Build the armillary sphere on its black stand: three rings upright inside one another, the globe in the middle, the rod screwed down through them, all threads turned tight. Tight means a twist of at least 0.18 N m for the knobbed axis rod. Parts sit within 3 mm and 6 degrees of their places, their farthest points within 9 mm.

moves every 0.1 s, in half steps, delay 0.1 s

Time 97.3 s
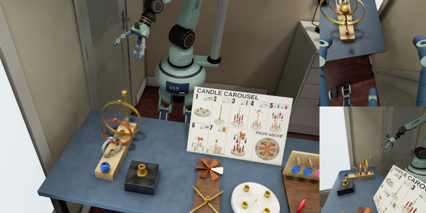C537 R465648559455576453432505573142t500418647i571541647m429541647e555566641

hold
R500492500
R500476497e500482500
R499464496499500501500e497464500
R497464494e497456500
R500482497501500499500e497470500
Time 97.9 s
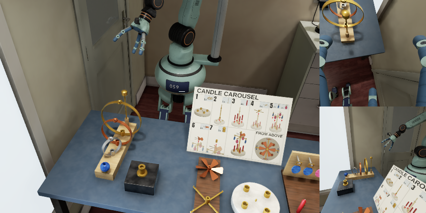C537 R465642559454575452431505573142t500418647i571541647m429541647e555563641

R501498504
hold
hold
hold
hold
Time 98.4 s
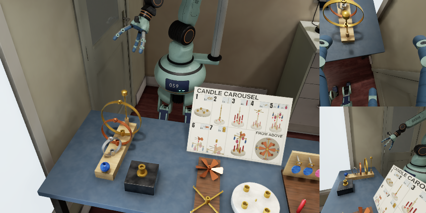C537 R465641559455576452432505573142t500418647i571541647m429541647e555559641

R500502492t500507500i494497500m506497500
R505504487499502499500t500512500i490494500m510494500
R512512475496502493500t500511500i490494500m510494500
R517520457495502489500t500509499i491495499m509495499
R524528435495502483500t500506500i491495500m509495500
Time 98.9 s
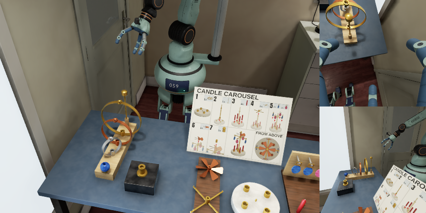C537 R467643555457576452433509573124t500430647i561535647m439535647e552558640

R533534422495504477500t500505500i490495500m510495500
R537540420501504472500t500505500i490494500m510494500
R536540424509504469500t500507500i490494500m510494500
R533536433513504471500t500508500i490494500m510494500
R530532444518504472500t500508500i490494500m510494500
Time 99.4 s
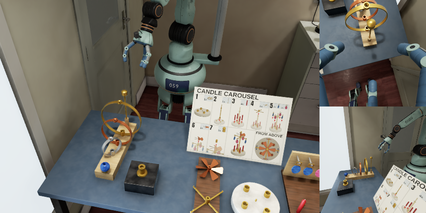C537 R477654534476587457440522577093t500441647i545526647m455526647e534556624

R522524459516504476500t500508500i490494500m510494500
R516518473513502482500t500508500i490494500m510494500
R510510485509502489500t500509500i489494500m511494500
R506506492506500494500t500511500i489494500m511494500
Rt500512500i495497500m505497500
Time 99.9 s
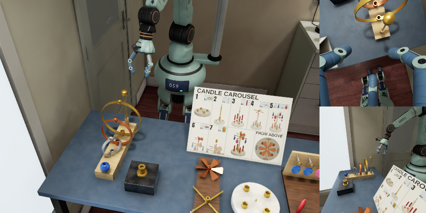C537 R481659527487594468446521581065t500452647i532518647m468518647e528557614

Rt500512500i495497500m505497500
Rt500512500
Rt500508498i488493496m512493496
Rt500505500i499499500m501499500
B503499500
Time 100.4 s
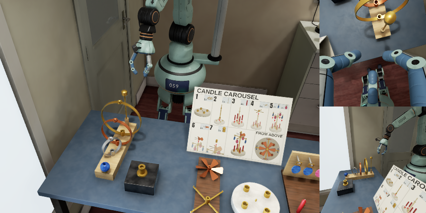C537 R481659527488594468445520581038t500469646i522513645m478513645e528557613

B512498500
B524496500
R497502491m499501500 B537494500
Ri501501500 B547491500
B555490500
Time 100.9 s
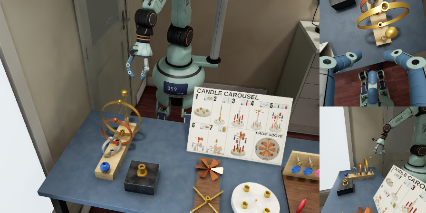C537 R476659513488594468445521581042t500470647i525514647m475514647e523557599

B560489500
B563489500
B562489499
B558490499
B553490500
